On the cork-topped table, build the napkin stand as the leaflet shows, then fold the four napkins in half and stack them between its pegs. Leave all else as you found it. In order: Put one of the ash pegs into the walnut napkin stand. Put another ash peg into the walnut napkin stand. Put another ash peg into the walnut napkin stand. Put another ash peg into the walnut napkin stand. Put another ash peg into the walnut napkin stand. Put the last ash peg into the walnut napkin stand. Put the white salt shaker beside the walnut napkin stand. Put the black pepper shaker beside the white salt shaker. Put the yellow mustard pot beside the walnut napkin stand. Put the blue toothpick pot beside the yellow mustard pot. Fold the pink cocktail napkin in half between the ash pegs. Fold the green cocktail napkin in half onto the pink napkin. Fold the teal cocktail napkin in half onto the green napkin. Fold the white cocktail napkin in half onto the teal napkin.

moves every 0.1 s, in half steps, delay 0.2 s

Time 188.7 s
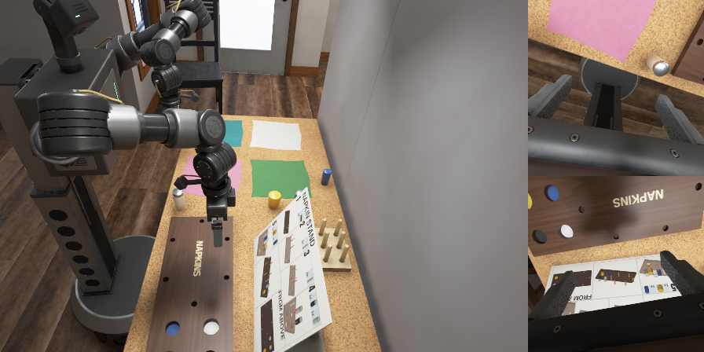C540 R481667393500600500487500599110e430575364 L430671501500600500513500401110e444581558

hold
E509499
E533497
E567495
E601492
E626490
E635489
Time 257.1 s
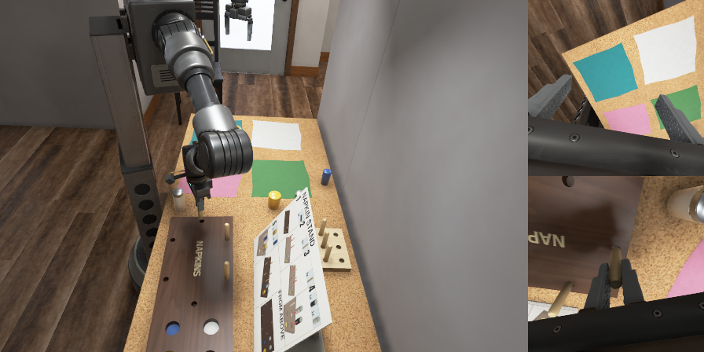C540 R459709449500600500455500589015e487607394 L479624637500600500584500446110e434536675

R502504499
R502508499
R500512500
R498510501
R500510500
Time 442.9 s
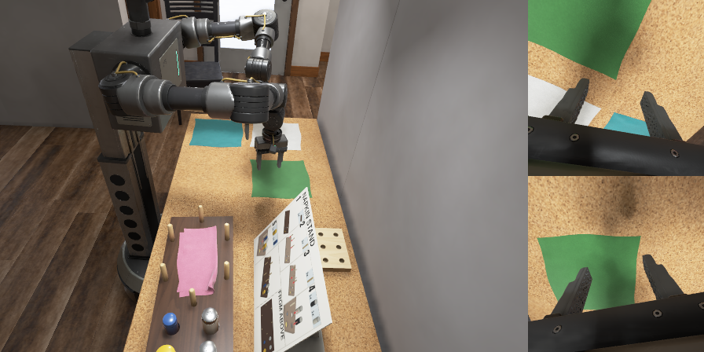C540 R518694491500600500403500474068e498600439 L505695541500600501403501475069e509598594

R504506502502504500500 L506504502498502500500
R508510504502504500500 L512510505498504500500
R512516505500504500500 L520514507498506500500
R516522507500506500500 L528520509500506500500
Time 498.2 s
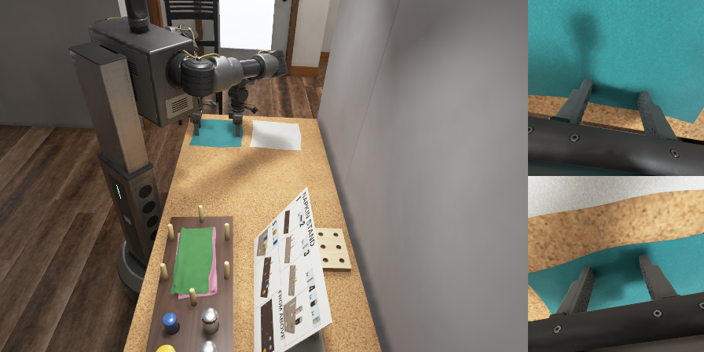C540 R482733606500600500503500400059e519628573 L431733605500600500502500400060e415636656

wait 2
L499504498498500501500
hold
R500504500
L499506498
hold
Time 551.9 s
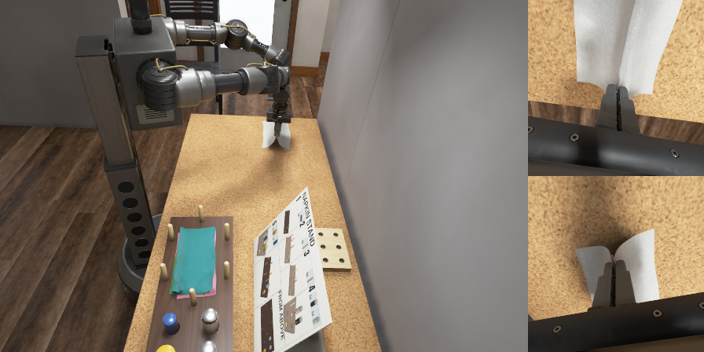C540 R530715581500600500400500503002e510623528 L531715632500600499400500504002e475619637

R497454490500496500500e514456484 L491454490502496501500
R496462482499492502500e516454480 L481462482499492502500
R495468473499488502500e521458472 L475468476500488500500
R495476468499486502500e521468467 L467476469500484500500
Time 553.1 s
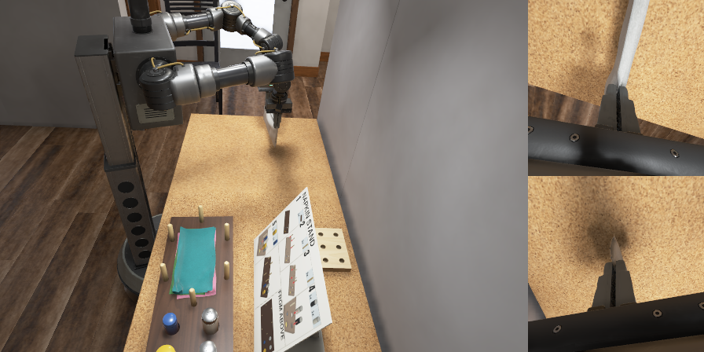C540 R527697568500600500402500481002e519606513 L517697617500600500402500481002e470605647

R493480468498484499500 L463480461499484502500
R493480468500484500500 L463480461500482500500
R493478468499482502500 L464478459500482500500
R493478468499482502500 L465478457499482502500e502476490
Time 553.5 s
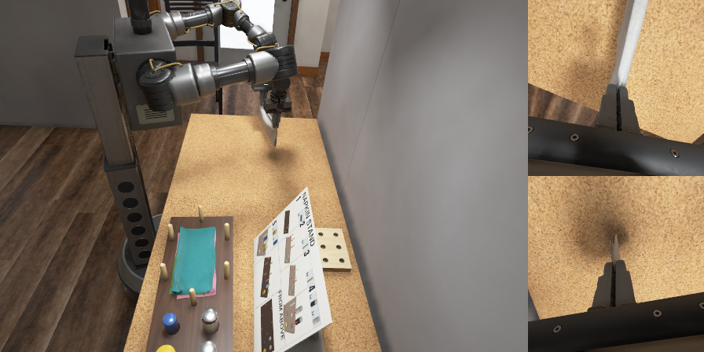C540 R525693561500600500405500469002e521599505 L510693609500600499405500470002e469600648

R492478469500484500500 L465480457501484503500e504466482
R492478469500484500500 L465480457501484503500e504466482
R492478469500484500500 L463480456500484500500
R490480469498482499500 L465478457500484500500
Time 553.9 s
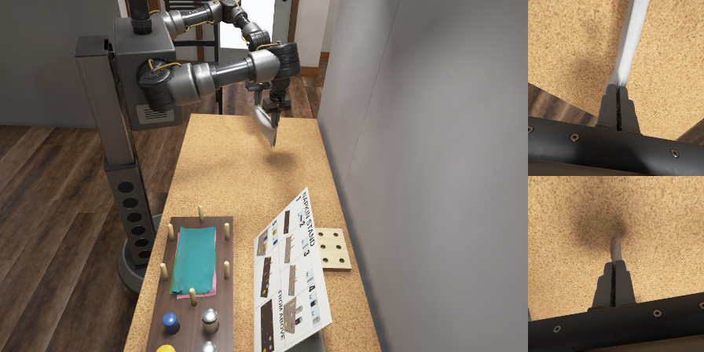C540 R524689555500600500409500459002e522595499 L503689601500600500409500459002e469595645

R491478471498484499500 L465480457500484500500
R491478471500484500500 L467478458499484502500
R491478471500484500500 L465480455499482502500e506474477
R491480471500482500500 L467478456499482502500e505460468
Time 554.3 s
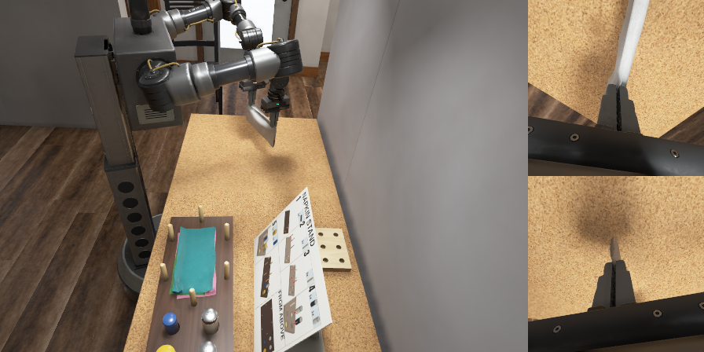C540 R522685550500600499414500449002e522591494 L496685593500600499414500449002e470593643

R491480471499484502500 L465480455502484501500
R491480473499484502500 L468480459500486500500
R491480478500486500500 L471482464500486500500
R494484481498488499500 L477486470499488502500
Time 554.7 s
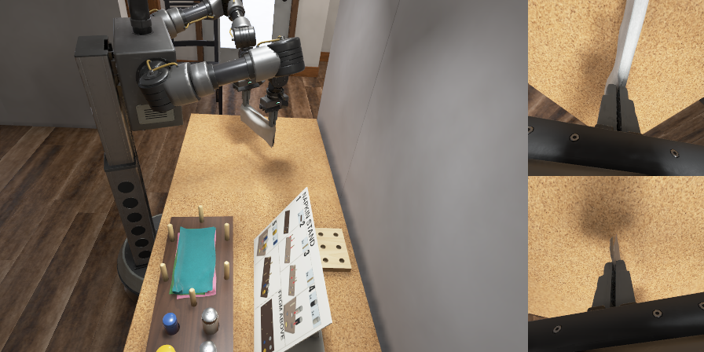C540 R520681544499600500420499440002e523588488 L490681584500600500420500440002e471587637

R495488485498490499500 L479488475499490502500
R496492488 L485492482
R496496492500496500500 L492494488500496500500
R500498496
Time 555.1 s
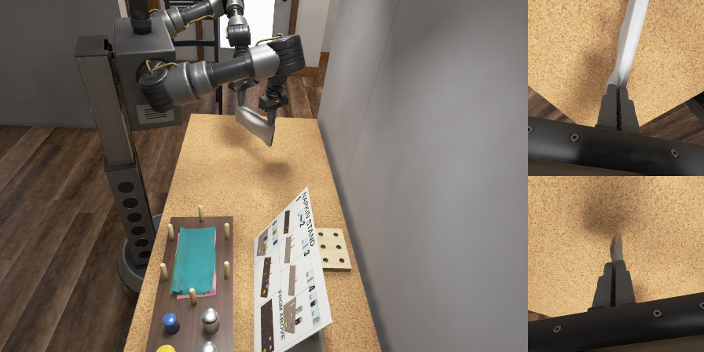C540 R519678541500600499424499435002e522585485 L486678580500600499424499435002e472585634

hold
hold
hold
hold
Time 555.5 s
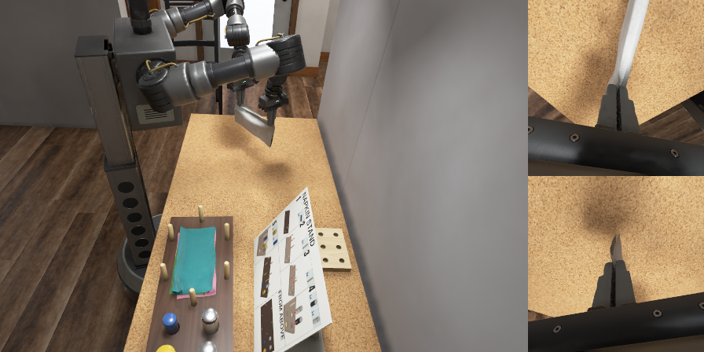C540 R519678541500600499425499434002e522585485 L486678579500600499425499434002e472585634

hold
hold
B500500499
B500500494
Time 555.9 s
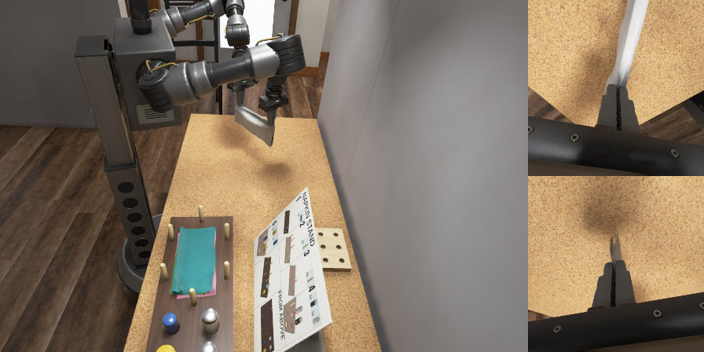C540 R519678541500600499425499434002e522585485 L486678579500600499425499434002e472585634

B500500485
B500500475
B500500466
L499500496 B500500458
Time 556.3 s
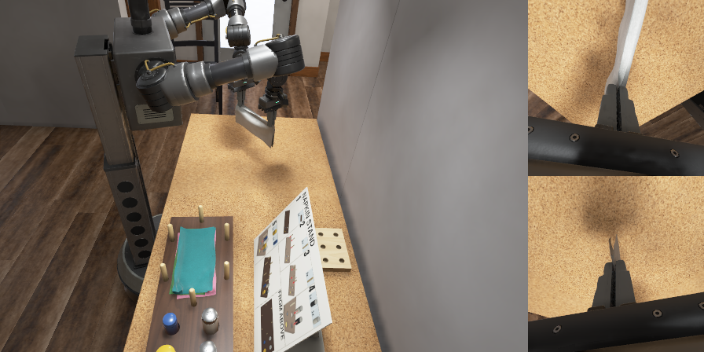C540 R519678536500600499422499437002e520585480 L487678576500600499422499437002e476585631

R499500496 B500500450
B500500444
B500500437
R500498498 L500498498 B500500431
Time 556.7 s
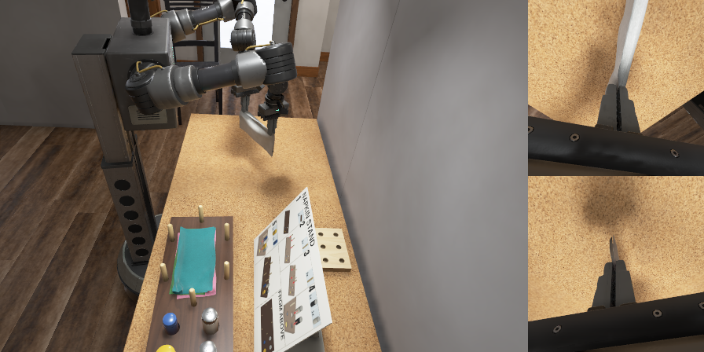C540 R519678521500600499415499447002e515585468 L492678564500600499415499447002e485585622

B500500426
R500500496 B500500423
L498500500 B500500418
R498500498 B500500415
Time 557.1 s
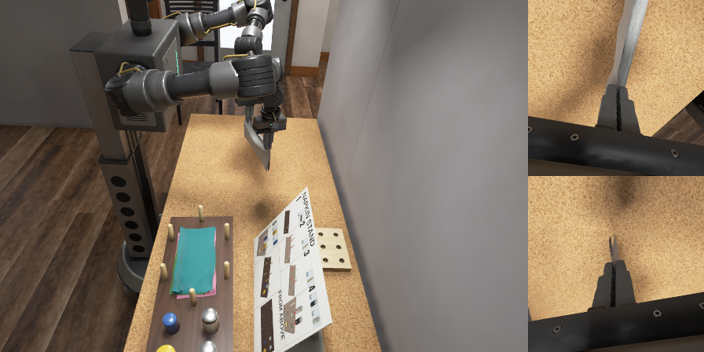C540 R513678492499600500405499467002e495585439 L497678540499600499405499468002e505585596

B500500414
B500500414
B500500416
B500500415
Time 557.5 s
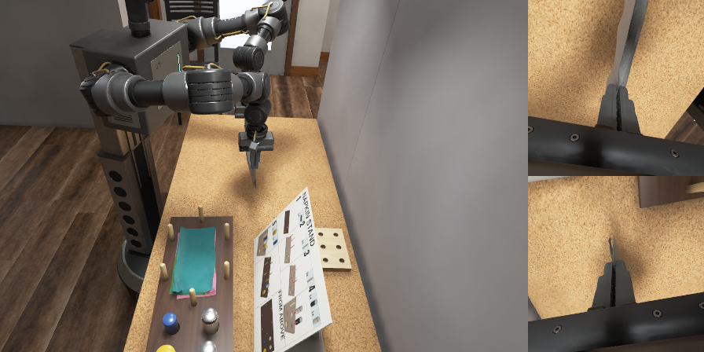C540 R502678467499600500401499489002e476585422 L497678518499600499401499489002e516585574

B500500418
B500500422
B500500426
B500500431
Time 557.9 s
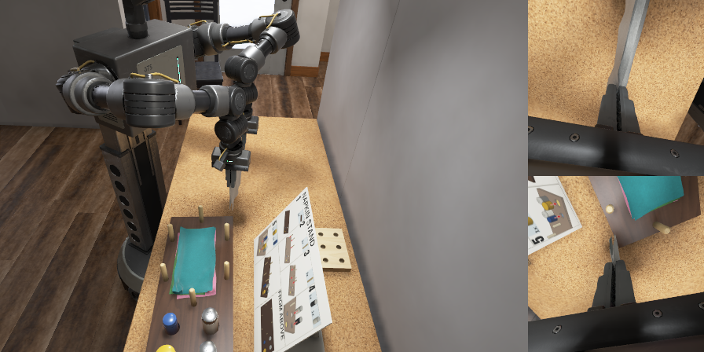C540 R483678443499600500401499513002e447585405 L490678493499600500401499513002e522585544

B500500437
R501498502 B500500443
B500500451
L503500503 B500500458
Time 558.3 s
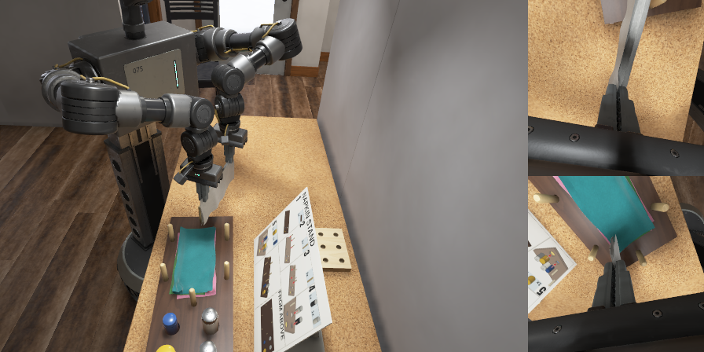C540 R462678426499600500406499534002e415585396 L480678473499600500406499534002e522585512

R501500501 B500500465
B500500474
B500500483
R503500503 L502500504 B500500493
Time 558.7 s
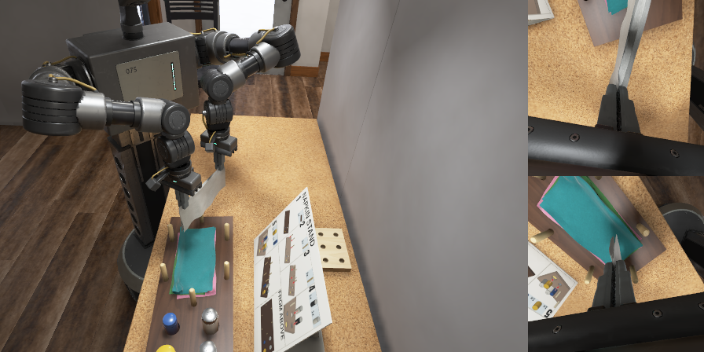C540 R451678419500600500410500544002e401585395 L473678465499600500410499544002e519585499

hold
hold
hold
hold
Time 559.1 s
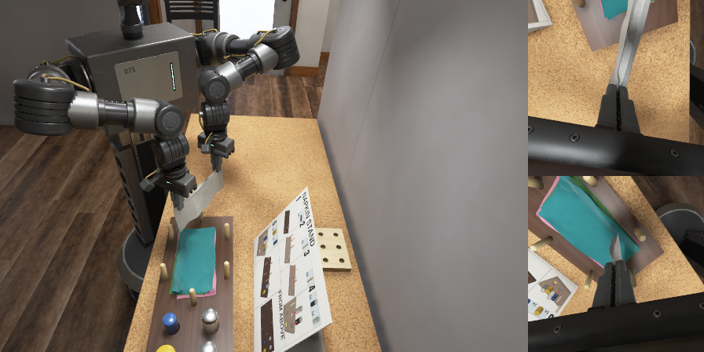C540 R450678419499600500411499545002e399585395 L473678464499600500411499545002e519585497

hold
hold
hold
hold
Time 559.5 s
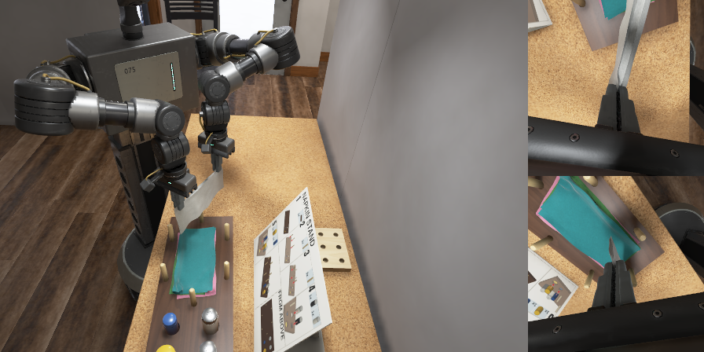C540 R450678419499600500411499545002e399585395 L473678464499600500411499545002e519585497

hold
hold
hold
R500500497500498500500 L499500499500498500500
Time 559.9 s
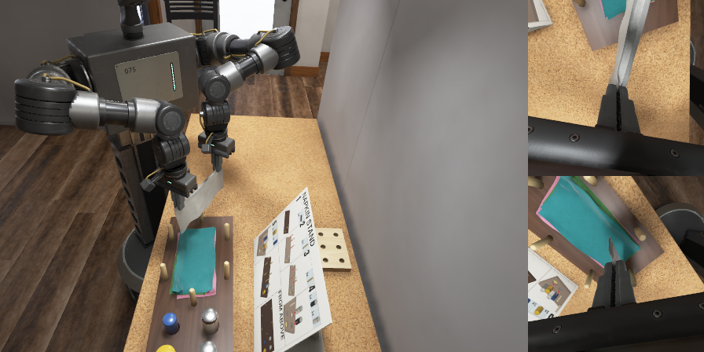C540 R450678419499600500411499545002e399585395 L473678464499600500411499545002e519585497

R501500493 L496500496500496500500
R501500487500494500500 L491500492500494500500
R502500480500492500500 L487500488501492499500
R501500472500486500500 L482500481501488499500
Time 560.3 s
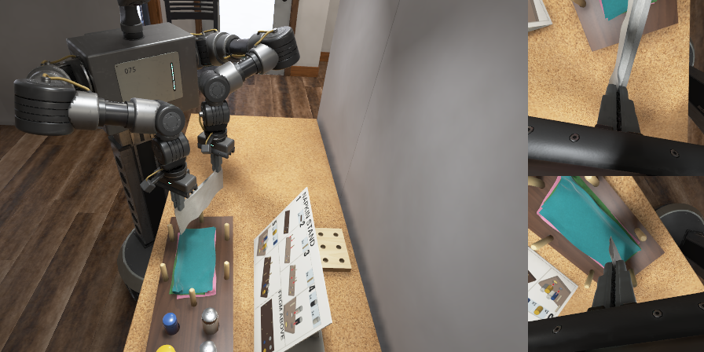C540 R450678418499600500410499543002e399585394 L472678463499600500410499543002e518585496

R503500464500484500500 L476500476500484500500
R505498459500480500500 L472500472500480500500
R506498457500480500500 L469500469500480500500
R505500456499478499500 L469498466500478500500
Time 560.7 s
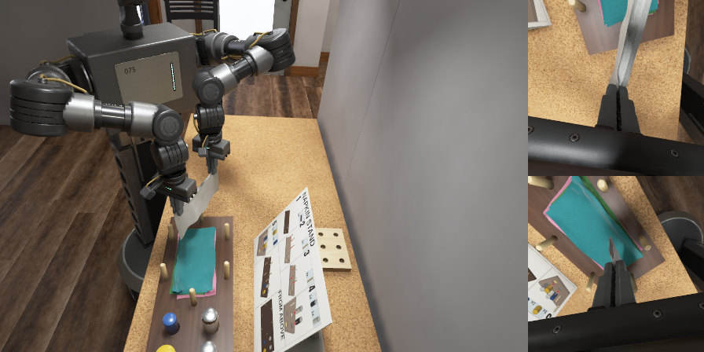C540 R451678411499600500406499534002e397586394 L468678459499600500406500534002e514586492

R505500456499478499500 L469498466500478500500
R505500456499478499500 L467500465500478500500
R506500457500480500500 L469500463500478500500
R508500459500480500500 L469500463500478500500
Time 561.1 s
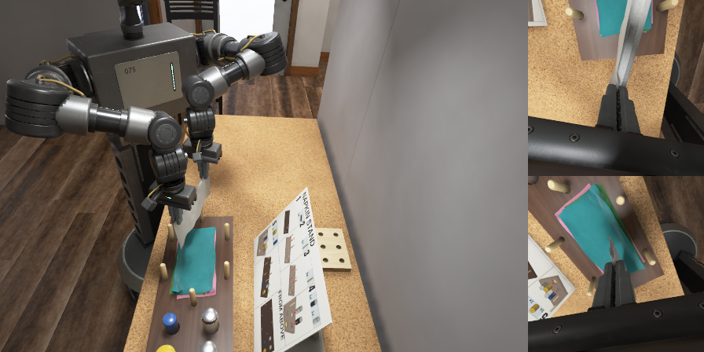C540 R452678404500600500402500521002e396585393 L463678453500600500402500522002e509587488

R507500460500478500500 L469500463500478500500
R507500460499478499500 L469500463499480499500e461500475
R505500462499478499500 L469500463499480499500e459500476
R501500460499480499500 L468500460499480499500e459502476
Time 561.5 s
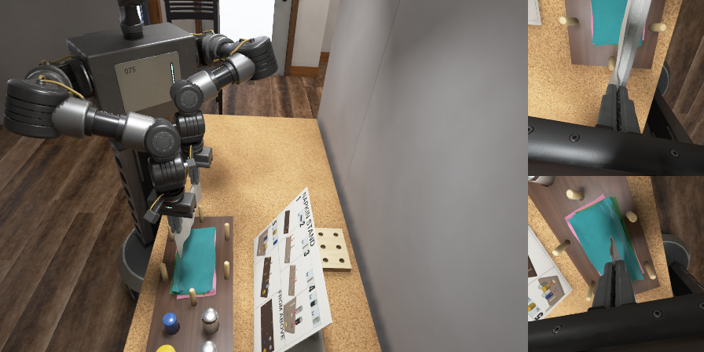C540 R453678395500600500400500506002e396586393 L456678445500600500400500506002e500588482

R498502460500484500500 L468502460500482500500e459508476
R490504461500488500500 L468506460500488500500
R483510463 L470510462500494500500
R479516467 L473516467
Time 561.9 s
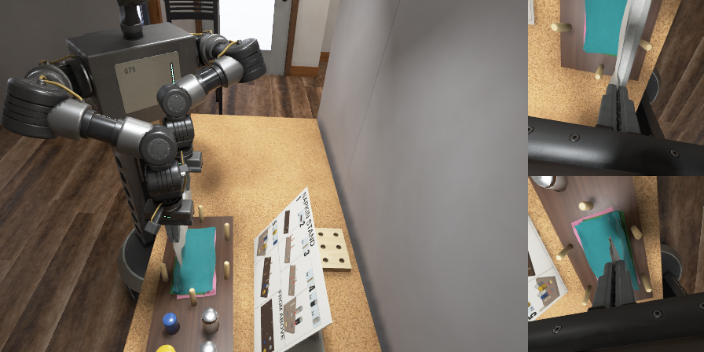C540 R452679388500600500400500494002e395586393 L450679438500600500400500494002e492589477

R480524474 L479524473
R486534482 L485536484
R495542490e500520494 L494542492
R498546496 L499546499
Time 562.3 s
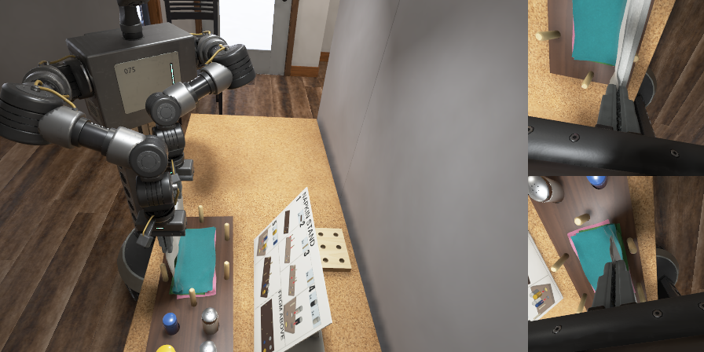C540 R449683382500600500400500493002e393589390 L445683432500600500400500493002e485593473

R500544500 L500544500
R499536501 L499538501
R499530501 L497528500
R497520500 L499520501
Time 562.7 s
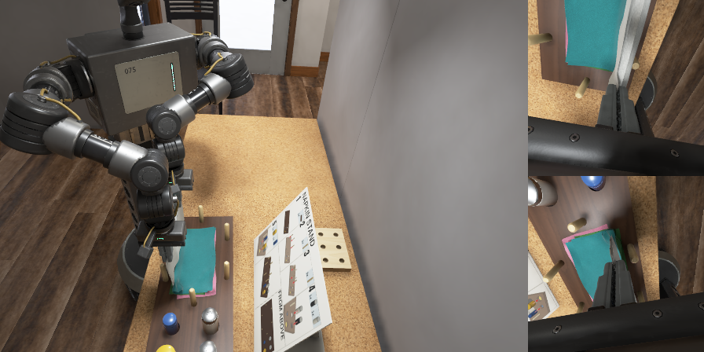C540 R448691382500600500400500493002e394593390 L445691432500600500400500493002e485599472

R500512500 L500512500
hold
R501502501500498500500
R500500500
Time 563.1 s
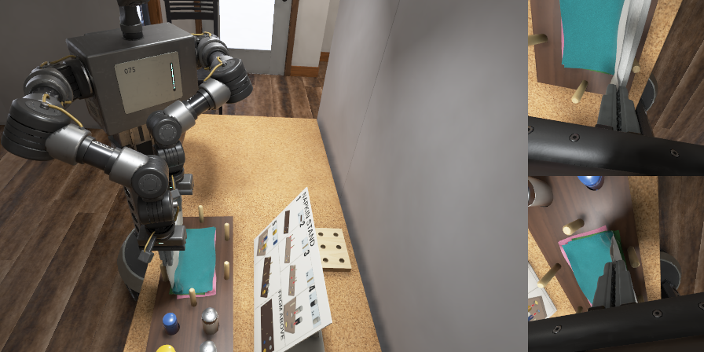C540 R448694382500600500400500493002e394595389 L445694432500600500400500493002e484601472

hold
hold
hold
hold
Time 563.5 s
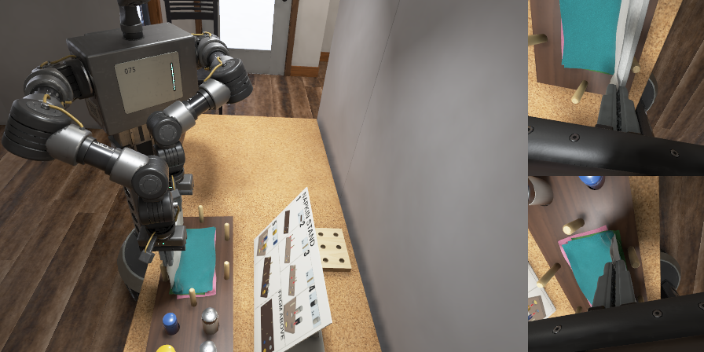C540 R448694382500600500400500493002e394596389 L445694432500600500400500493002e484601472

hold
hold
hold
hold
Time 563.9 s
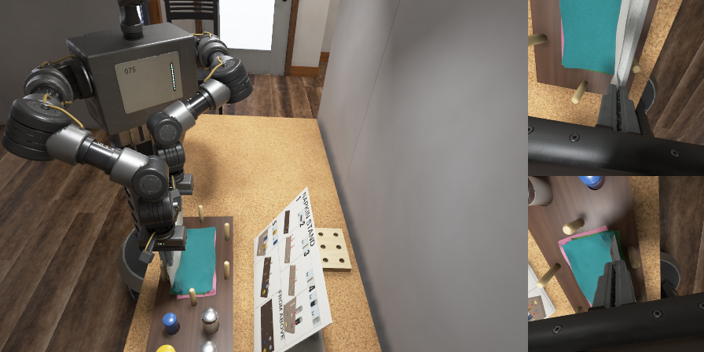C540 R448694382500600500400500493002e394596389 L445694432500600500400500493002e484601472

hold
hold
hold
hold
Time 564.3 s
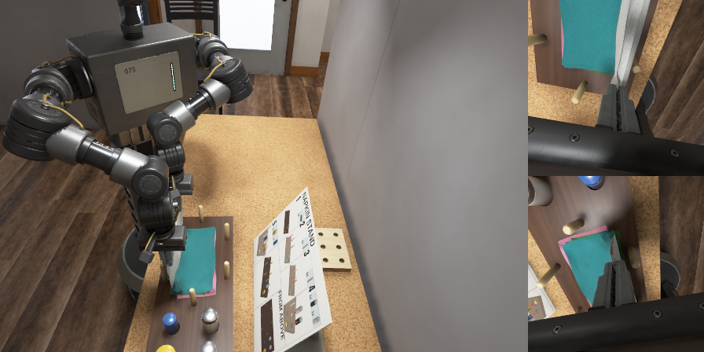C540 R448694382500600500400500493002e394596389 L445694432500600500400500493002e484601472

hold
L501502501
R500502500 L501504501
R501508501 L501508501
R503512500 L501512501
R506516500 L504516501
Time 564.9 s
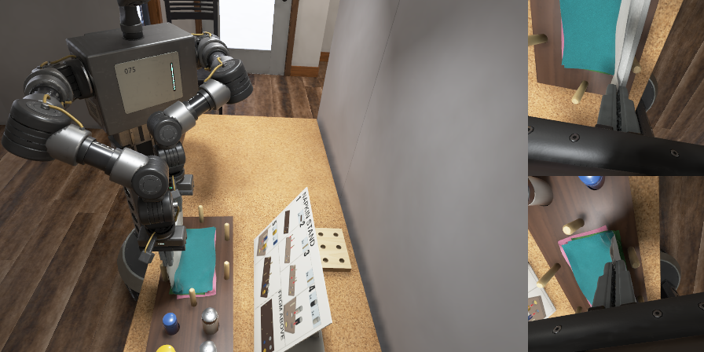C540 R448695382500600500400500493002e394596389 L445695432500600500400500493002e485602472

R508518500 L507518501
R511520502 L511520502500498500500
R514520502 L514520502e509506502
R517520502 L519520503
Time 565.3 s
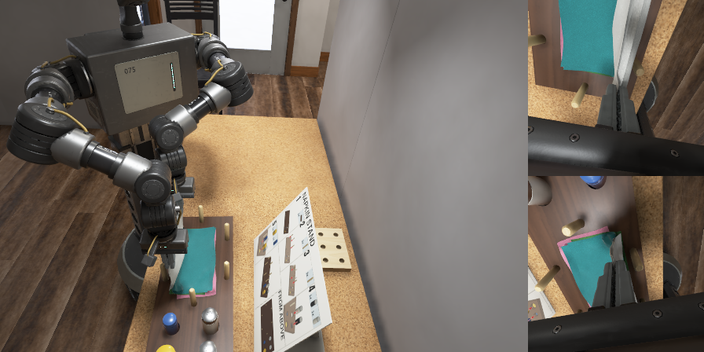C540 R450698382500600500400500493002e396599390 L446698432500600500400500493002e485604472

R520518502 L520518502
R521518503 L521518503
R521518503 L520518502
R520518502 L520518502
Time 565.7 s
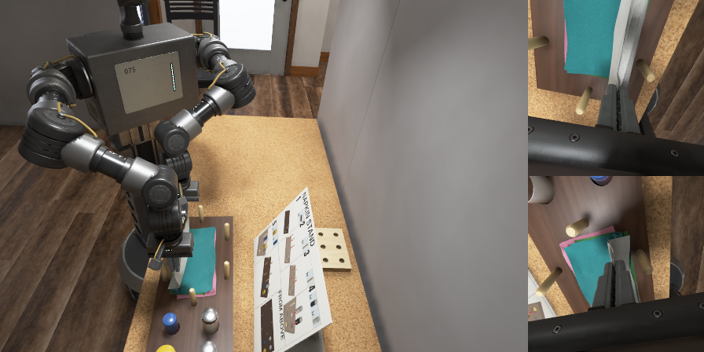C540 R453702382500600500400500493002e400602391 L450702432500600500400500493002e487606472

R520518502 L520518502
R520518502e517524508 L521518503
R520518502e516526506 L521520503
R518518501e516524506 L520518502
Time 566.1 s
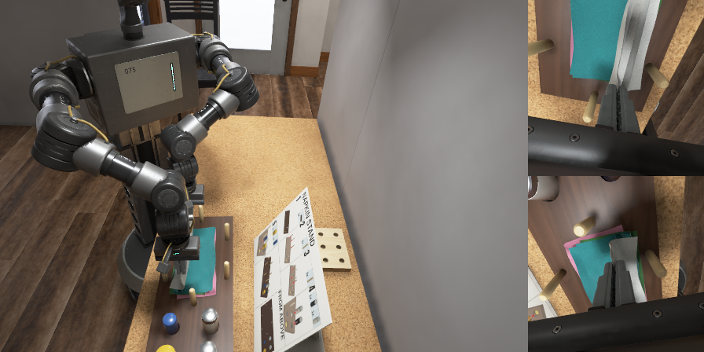C540 R457705383500600500400500493002e403604393 L453705432500600500400500493002e489608473

R520520502 L518518501
R520520502 L519518503
R520520502 L520520505
R520518502 L519518503
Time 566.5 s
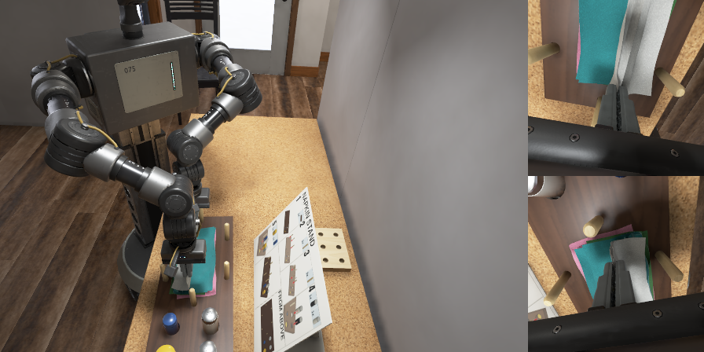C540 R461710383500600501400500493002e408610395 L457709433500600500400500493002e492611474

R520518502 L520520502
R520518502 L520518502
R523518502 L521518503
R521518503 L520518502
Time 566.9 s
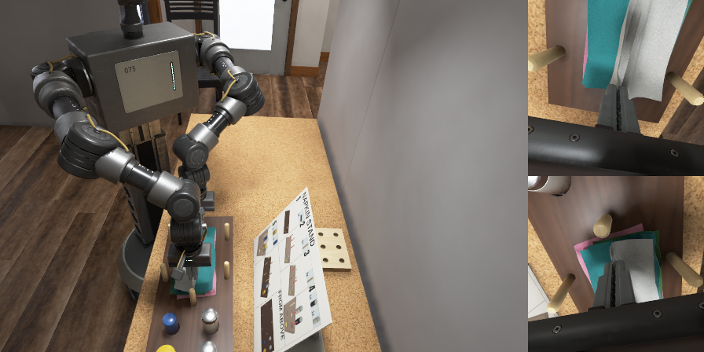C540 R465713383500600500400500493002e412614398 L461713433500600500400500493002e494613475

R521518503 L520518502
R520518502 L521518503
R520518502 L521518503
R520518502 L521518503
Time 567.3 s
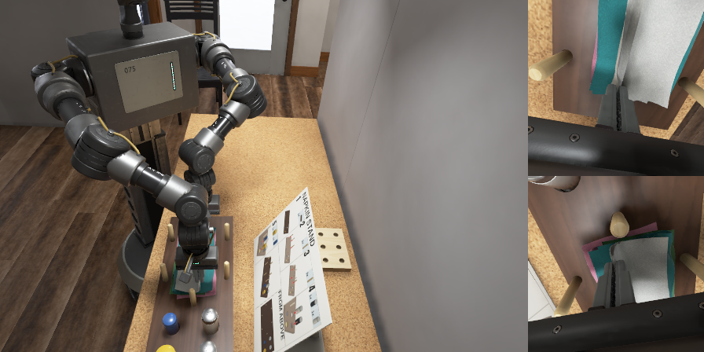C540 R469717383500600500400500493002e417617402 L465717433500600500400500493002e496615476

R521518500 L520518502
R518516501 L518516501
R517514502e519530520 L517516502
R517510502499500499500 L514512502
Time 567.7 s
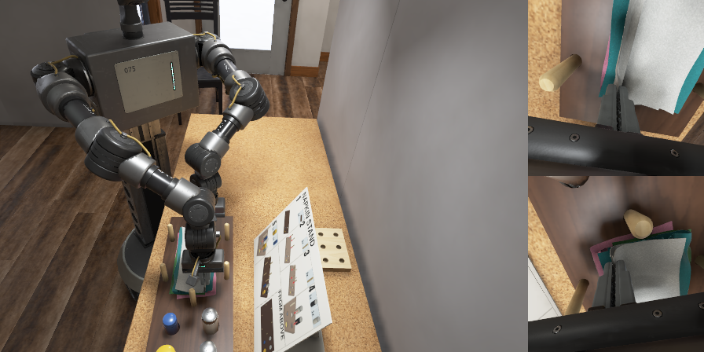C540 R473720384500600500400500493002e422622406 L469720434500600500400500493002e498618477

R511510502 L511510502
R508506500 L509504502
R504504501 L506504503
hold
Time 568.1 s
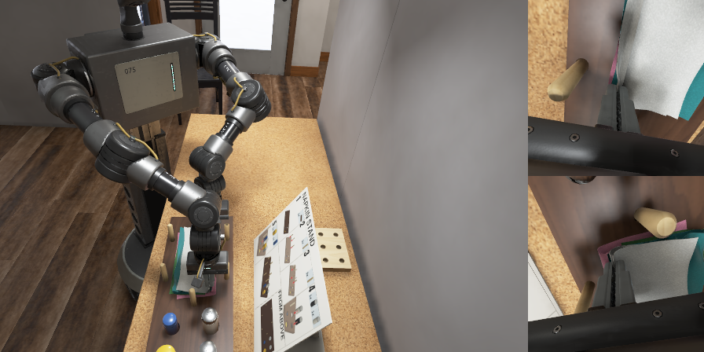C540 R475722384500600500400500493002e424625408 L471722434500600500400500493002e499619477

hold
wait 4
L499500499
hold
hold
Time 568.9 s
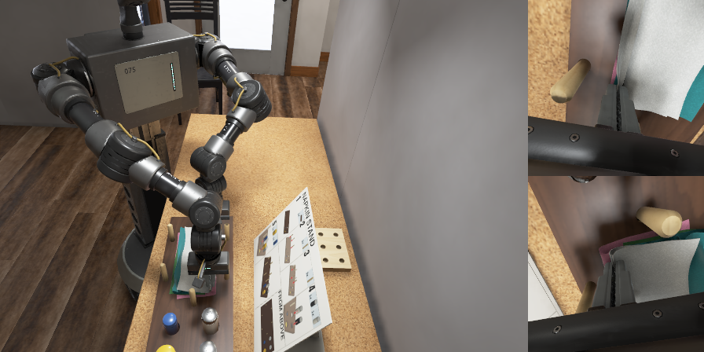C540 R475722384500600500400500493002e424626409 L472722434500600500400500493002e499620478

hold
R500500500500500500513 L500500500500500500514
hold
hold
hold
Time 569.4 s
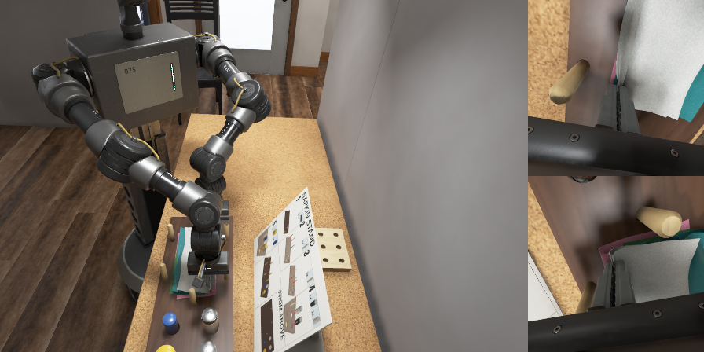C540 R475722384500600500400500493002e424626409 L472722434500600500400500493002e499620477

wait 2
L501498501
R503498500 L501496501
R503494500 L503494500
R504490501 L504490501
